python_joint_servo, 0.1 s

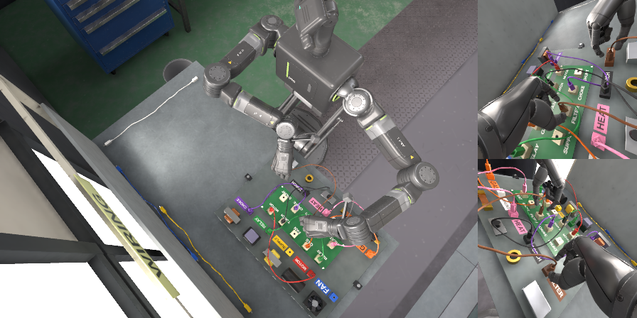R joints 106 -4 -97 104 59 -66 89, 378 209 69, -10 14 -99, 85 53 -1, 15, tips 15 26 124, 15 68 125, 7 43 72, -10 40 63, -21 39 58. L joints 57 79 -41 94 112 -73 -35, 459 395 76, -13 -12 -98, -68 73 0, 15, tips 15 -26 124, 15 -68 125, 6 -44 72, -10 -41 62, -22 -39 56. Torso joints 194. Base. Camera 739 320 1169, -22 -25 -94, -72 69 -1
right.servo_j([1.843, -0.067, -1.685, 1.817, 1.022, -1.159, 1.547])
right.gripper.move(0.015)
right.move_thumb(0.015, 0.026, 0.124)
right.move_index(0.015, 0.068, 0.125)
right.move_middle(0.007, 0.043, 0.072)
right.move_ring(-0.010, 0.040, 0.063)
right.move_little(-0.021, 0.039, 0.058)
left.servo_j([0.992, 1.386, -0.717, 1.649, 1.961, -1.269, -0.610])
left.gripper.move(0.015)
left.move_thumb(0.015, -0.026, 0.124)
left.move_index(0.015, -0.068, 0.125)
left.move_middle(0.006, -0.044, 0.072)
left.move_ring(-0.010, -0.041, 0.062)
left.move_little(-0.022, -0.039, 0.056)
torso.move(0.194)
base.move(0.000, 0.000, 0.000)

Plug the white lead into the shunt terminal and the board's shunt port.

right.servo_j([1.861, -0.055, -1.663, 1.823, 1.047, -1.169, 1.533])
right.gripper.move(0.017)
right.move_thumb(0.015, 0.025, 0.125)
right.move_index(0.014, 0.069, 0.125)
right.move_middle(0.007, 0.043, 0.074)
right.move_ring(-0.010, 0.040, 0.065)
right.move_little(-0.021, 0.039, 0.059)
left.servo_j([1.018, 1.376, -0.706, 1.638, 1.955, -1.303, -0.596])
left.gripper.move(0.017)
left.move_thumb(0.015, -0.025, 0.124)
left.move_index(0.015, -0.069, 0.125)
left.move_middle(0.006, -0.044, 0.074)
left.move_ring(-0.010, -0.041, 0.064)
left.move_little(-0.021, -0.039, 0.058)
